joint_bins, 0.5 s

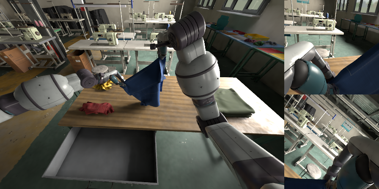R joints 69 18 -24 125 12 -103 23, 728 -110 1248, 44 -6 -89, 89 13 43, 0, tips 22 43 153, 31 61 154, 5 60 153. L joints 82 60 -72 110 64 -28 58, 737 134 1032, 7 -65 -76, -98 11 -18, 0, tips 23 -47 154, 30 -64 155, 7 -60 154. Torso joints 500. Base. Head 0 45. Camera 184 0 1471, 71 0 -71, 0 -100 0

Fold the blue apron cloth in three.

114 136 144 128 146 137 123 0 128 128 128 128 128 128 128 128 128 153 132 129 149 90 76 137 0 128 128 128 128 128 128 128 128 128 128 128 128 128 128 128
